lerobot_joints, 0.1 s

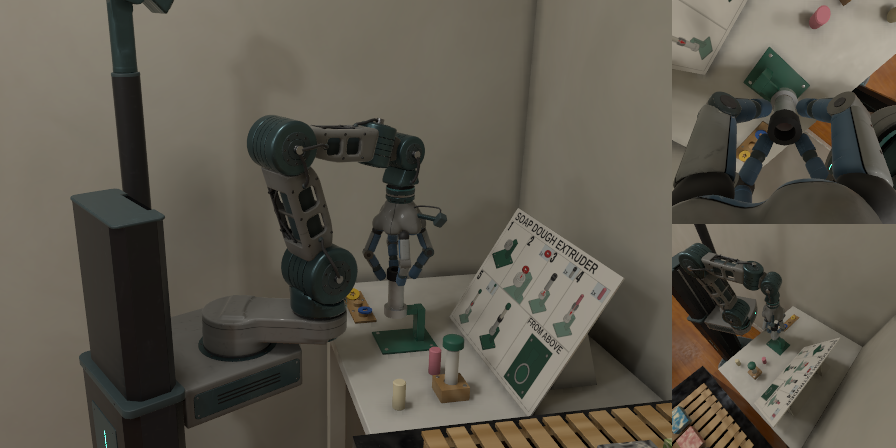R joints 42 -42 -25 132 0 74 -150, 388 -111 1028, 0 0 -100, -87 50 0, 48, tips 0 -33 157, 34 0 158, 0 34 158, -34 0 157. Torso joints 573. Base. Camera -543 -1118 1585, 58 76 -31, 80 -61 0
{"j1.pos": 41.9, "j2.pos": -42.1, "j3.pos": -25.1, "j4.pos": 131.7, "j5.pos": 0.3, "j6.pos": 73.6, "j7.pos": -150.1, "grip.pos": 30, "thumb_x.pos": 0.0, "thumb_y.pos": -33.5, "thumb_z.pos": 157.4, "index_x.pos": 33.9, "index_y.pos": 0.0, "index_z.pos": 157.5, "middle_x.pos": 0.0, "middle_y.pos": 33.8, "middle_z.pos": 157.7, "ring_x.pos": -33.7, "ring_y.pos": 0.0, "ring_z.pos": 157.3, "t1.pos": 572.7, "forward.pos": 0.0, "left.pos": 0.0, "turn_left.pos": 0.0}

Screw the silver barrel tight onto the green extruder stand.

{"j1.pos": 44.5, "j2.pos": -45.6, "j3.pos": -24.5, "j4.pos": 131.5, "j5.pos": -0.4, "j6.pos": 72.8, "j7.pos": -164.0, "grip.pos": 23, "thumb_x.pos": 0.0, "thumb_y.pos": -28.5, "thumb_z.pos": 157.4, "index_x.pos": 28.9, "index_y.pos": 0.0, "index_z.pos": 157.6, "middle_x.pos": 0.0, "middle_y.pos": 27.9, "middle_z.pos": 157.7, "ring_x.pos": -23.7, "ring_y.pos": 0.0, "ring_z.pos": 157.3, "t1.pos": 572.7, "forward.pos": 0.0, "left.pos": 0.0, "turn_left.pos": 0.0}
